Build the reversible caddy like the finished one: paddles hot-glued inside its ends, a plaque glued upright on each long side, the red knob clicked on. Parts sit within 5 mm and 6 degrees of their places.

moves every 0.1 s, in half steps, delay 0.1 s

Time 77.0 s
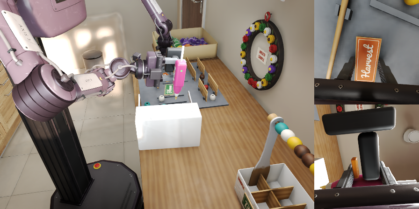C535 R520592426597515517515401501050e441559344 L507662548501600500593499537049e469527554

R496520500 L502458470496522500500
R496524500 L505450444494540500500
R498524498500500500500 L509446420492558500500
R498520498 L511446402490570500500e520478492
R498516498 L509450392488576500500
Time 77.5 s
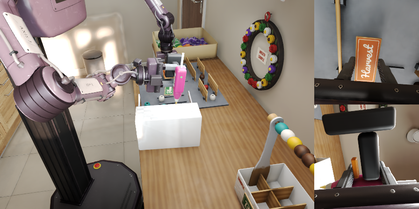C535 R520598426597515517515401502050e440561346 L509650533500600494600500501049e468520556

R498510498 L506454388486578496500
L500456386484578492500
L496456388484576490500
L494456386482576486500
L490456386482576482500
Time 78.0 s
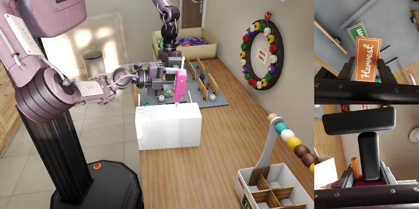C535 R520600426597515517515401502050e440562346 L510638502497598482574490433049e474517552

L488456386482574480500
L487458392482568480500
L487462402484562480500
L489470428488546484500
L491480454492528490500
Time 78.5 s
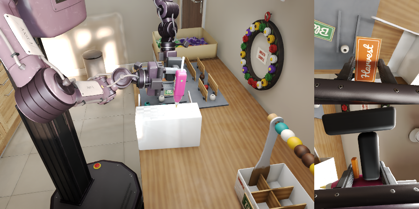C535 R520600426597515517515401502050e440562346 L507627473498595468514468406049e479516548

L496490478496512496500
L498496494
L498498500500500500500
hold
R496498498500500500504
R496502498
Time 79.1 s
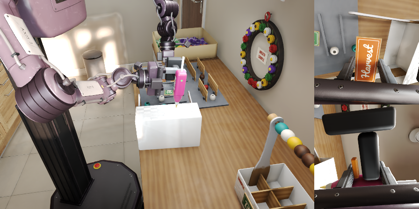C535 R520600426597515517515401502050e440562347 L507625469498594465505466406049e480515547

R496506498502500500500
R496506498
R498504500502500500504
R496502500
R494498498502500500504
